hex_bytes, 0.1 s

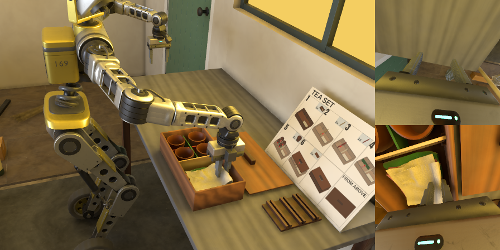R 164 749 901, -1 100 0, 93 1 37, 19. L -100 685 1678, 0 100 0, -93 0 -36, 70. Base. Camera 803, 4 53 84, 100 -7 0

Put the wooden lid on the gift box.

7FF8057B8800800800D4E8008008008008008005D1800800800
